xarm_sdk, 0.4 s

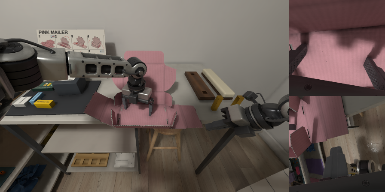R 366 -238 833, 33 51 -79, -1 -84 -54, 0. L 489 27 795, 0 0 -100, -35 -94 0, 110. Base. Head 0 40. Camera 123 0 1180, 77 -1 -64, -1 -100 0
right.set_servo_cartesian([366.3, -237.9, 832.9, -145.6, -15.6, -11.1])
right.set_gripper_position(0)
left.set_servo_cartesian([489.1, 27.0, 794.8, -180.0, -0.1, -20.3])
left.set_gripper_position(847)
base.move(0.0, 0.0, 0.0)
head.move(-0.4, 39.8)

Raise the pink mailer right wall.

right.set_servo_cartesian([368.0, -247.8, 772.3, -141.8, -15.5, -12.6])
left.set_servo_cartesian([489.0, 27.2, 784.8, -179.9, 0.1, -20.2])
left.set_gripper_position(850)
